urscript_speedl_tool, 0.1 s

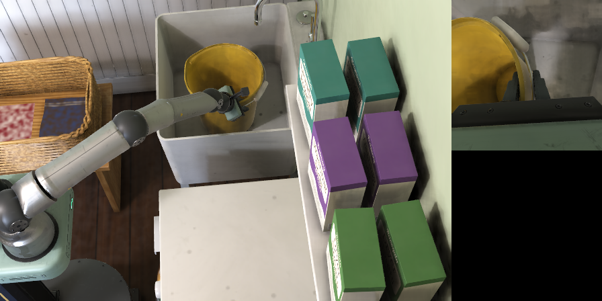R -39 1787 1287, 44 78 45, 37 30 -88, 21. Camera 2565, -5 85 53, 100 6 0

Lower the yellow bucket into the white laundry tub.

speedl(in_tool([0.000, 0.000, 0.000, 0.00, 0.00, 0.00]), a=5)
rq_move(254)
